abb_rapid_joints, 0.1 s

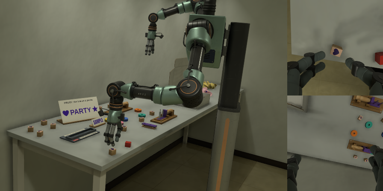R joints -16 126 103 122 -66 -78, 447 -462 1158, 0 0 -100, 0 100 0, 126, tips 0 -75 146, 12 74 147, -12 74 147. L joints -11 43 102 42 -88 89, 372 431 829, 0 0 -100, -16 -99 0, 38, tips 0 28 145, 12 -26 146, -12 -26 146. Torso joints 784. Base. Camera -51 1680 1346, 23 -95 -22, -96 -25 8
T_ROB_R: MoveAbsJ [-16.1,125.8,103.5,121.7,-66.3,-78.1], vmax, fine, tool0;
T_ROB_R: g_MoveTo 126.1;
T_ROB_R: Set_thumb [0.0,-74.9,145.6];
T_ROB_R: Set_index [11.5,73.6,146.7];
T_ROB_R: Set_middle [-11.5,73.6,146.7];
T_ROB_L: MoveAbsJ [-10.5,42.6,101.8,41.8,-88.4,88.7], vmax, fine, tool0;
T_ROB_L: g_MoveTo 37.5;
T_ROB_L: Set_thumb [0.0,28.2,145.2];
T_ROB_L: Set_index [11.5,-26.4,146.3];
T_ROB_L: Set_middle [-11.5,-26.4,146.3];
Set_torso [783.6];
Set_base [0.0,0.0,0.0];

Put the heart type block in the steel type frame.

T_ROB_L: MoveAbsJ [-10.2,39.6,98.9,38.9,-86.8,86.3], vmax, fine, tool0;
T_ROB_L: g_MoveTo 38.0;
T_ROB_L: Set_thumb [0.0,28.3,145.1];
T_ROB_L: Set_index [11.5,-27.5,146.1];
T_ROB_L: Set_middle [-11.5,-27.5,146.1];
Set_base [-0.2,-0.1,0.0];
